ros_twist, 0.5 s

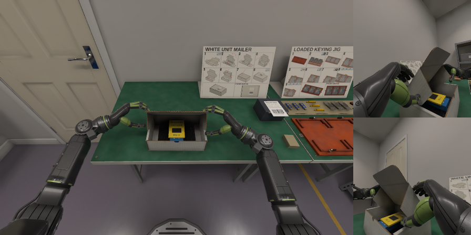R 493 -126 136, 18 92 -34, 64 16 75, 79, tips 15 0 124, 21 95 126, 4 94 125, -13 94 122, -28 94 107. L 512 134 143, 9 -88 -47, -62 32 -72, 50, tips 15 -15 124, 21 -79 125, 4 -79 125, -12 -79 121, -27 -81 109. Base. Head 0 47. Camera 102 0 585, 68 0 -73, 0 -100 0

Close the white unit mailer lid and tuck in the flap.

right_twist: {linear: {x: -0.011, y: 0.001, z: -0.001}, angular: {x: 0.10, y: 0.01, z: -0.06}}
right_gripper: {position: 0.080}
right_thumb: {thumb_x: 0.000, thumb_y: 0.000, thumb_z: 0.000}
right_index: {index_x: 0.000, index_y: 0.000, index_z: 0.000}
right_middle: {middle_x: 0.000, middle_y: 0.000, middle_z: 0.000}
right_ring: {ring_x: 0.000, ring_y: 0.000, ring_z: 0.000}
right_little: {little_x: 0.001, little_y: 0.002, little_z: -0.002}
left_twist: {linear: {x: -0.006, y: 0.017, z: 0.026}, angular: {x: 0.16, y: -0.09, z: -0.09}}
left_gripper: {position: 0.030}
left_thumb: {thumb_x: 0.000, thumb_y: -0.027, thumb_z: 0.000}
left_index: {index_x: 0.000, index_y: -0.005, index_z: 0.001}
left_middle: {middle_x: 0.000, middle_y: 0.028, middle_z: 0.000}
left_ring: {ring_x: 0.000, ring_y: 0.026, ring_z: 0.000}
left_little: {little_x: 0.000, little_y: 0.028, little_z: 0.000}
cmd_vel: {linear: {x: 0.000, y: 0.000}, angular: {z: 0.000}}
head: {pan: 0.00, tilt: 0.00}
